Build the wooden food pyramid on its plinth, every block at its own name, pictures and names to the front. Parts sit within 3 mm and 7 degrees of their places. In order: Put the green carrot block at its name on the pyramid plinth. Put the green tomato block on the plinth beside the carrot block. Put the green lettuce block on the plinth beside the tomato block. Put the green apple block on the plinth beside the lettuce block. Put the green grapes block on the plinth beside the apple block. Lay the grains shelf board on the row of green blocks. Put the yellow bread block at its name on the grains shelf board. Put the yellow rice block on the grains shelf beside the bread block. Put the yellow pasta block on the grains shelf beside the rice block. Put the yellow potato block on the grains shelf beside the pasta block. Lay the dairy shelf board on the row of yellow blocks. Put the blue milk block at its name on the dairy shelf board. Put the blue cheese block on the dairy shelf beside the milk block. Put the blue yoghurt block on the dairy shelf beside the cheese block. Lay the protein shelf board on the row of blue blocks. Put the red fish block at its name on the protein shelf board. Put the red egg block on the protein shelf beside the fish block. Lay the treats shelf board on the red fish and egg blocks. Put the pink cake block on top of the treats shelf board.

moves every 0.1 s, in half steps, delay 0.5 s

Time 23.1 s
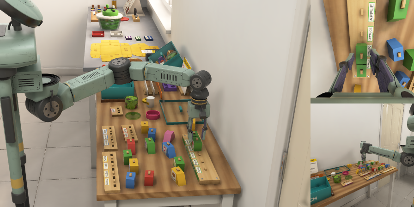C524 R548714656500600500401500487043e467660694

R398500469
R398500469499498502500
R396500467
R398500469
R399502470
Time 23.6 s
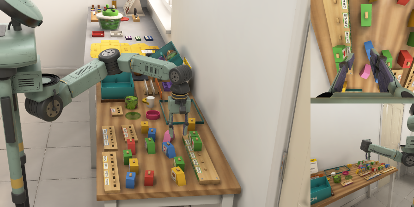C524 R526708649501600500401501487043e456654703

R398502469
R405510471
R416522473
R440530480
R470530489
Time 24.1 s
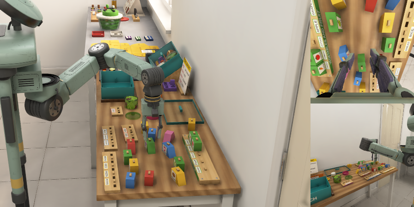C524 R499708641501600500401501486043e444650711

R489522496
R496510500
R498502499
hold
hold
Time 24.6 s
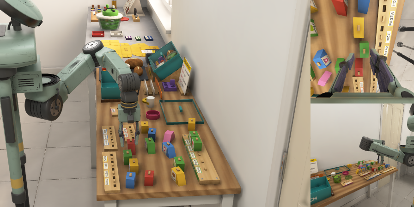C524 R479713634501600500401501486043e438648715

hold
R500512500500498500500
R502524501
R502538501
R500546500
R498544499
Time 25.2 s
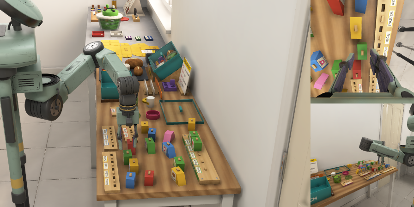C524 R478715634500600500401500486043e438650715

R500536500
R500524500
R500514500
R500506500
hold
